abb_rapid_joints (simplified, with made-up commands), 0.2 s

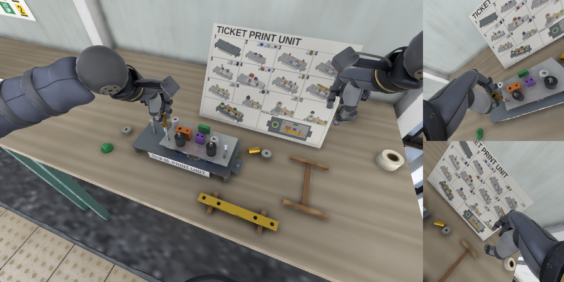R joints 121 71 -107 127 72 -76 64, 490 -290 1053, 0 0 -100, 100 -9 0, 24, tips 15 20 124, 15 74 126, 7 44 74, -10 40 66, -21 39 60. L joints 79 47 -71 120 57 -82 57, 528 119 1004, 1 0 -100, -97 24 -1, 7, tips 16 -35 124, 25 -55 125, 6 -58 125, -10 -43 56, -22 -41 51. Torso joints 666. Base. Head 0 50. Camera 139 -11 1374, 64 1 -77, 0 -100 -1
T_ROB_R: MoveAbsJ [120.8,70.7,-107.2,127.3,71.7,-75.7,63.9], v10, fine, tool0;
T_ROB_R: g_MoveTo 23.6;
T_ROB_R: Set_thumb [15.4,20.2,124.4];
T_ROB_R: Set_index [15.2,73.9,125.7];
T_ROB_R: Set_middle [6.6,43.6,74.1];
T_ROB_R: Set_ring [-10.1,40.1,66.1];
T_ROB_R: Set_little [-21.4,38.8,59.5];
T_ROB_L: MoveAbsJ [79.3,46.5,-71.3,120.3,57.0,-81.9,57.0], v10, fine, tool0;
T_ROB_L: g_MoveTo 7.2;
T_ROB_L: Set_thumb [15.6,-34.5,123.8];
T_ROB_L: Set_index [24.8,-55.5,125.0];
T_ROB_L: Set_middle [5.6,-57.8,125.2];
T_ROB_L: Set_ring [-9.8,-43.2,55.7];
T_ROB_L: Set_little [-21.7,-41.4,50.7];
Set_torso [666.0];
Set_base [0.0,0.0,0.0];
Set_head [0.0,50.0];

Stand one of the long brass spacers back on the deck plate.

T_ROB_R: g_MoveTo 23.7;
T_ROB_R: Set_thumb [15.5,20.1,124.4];
T_ROB_R: Set_index [15.1,73.8,125.6];
T_ROB_R: Set_middle [6.6,43.7,74.2];
T_ROB_R: Set_ring [-10.2,40.0,66.0];
T_ROB_R: Set_little [-21.0,38.8,59.6];
T_ROB_L: MoveAbsJ [78.7,46.9,-71.9,121.9,54.1,-81.7,58.1], v40, fine, tool0;
T_ROB_L: g_MoveTo 0.0;
T_ROB_L: Set_thumb [16.8,-51.9,117.2];
T_ROB_L: Set_index [22.3,-47.1,121.8];
T_ROB_L: Set_middle [5.4,-48.0,120.8];
T_ROB_L: Set_ring [-9.9,-42.6,55.9];
T_ROB_L: Set_little [-21.0,-40.5,51.2];
Set_base [-0.1,0.1,0.0];
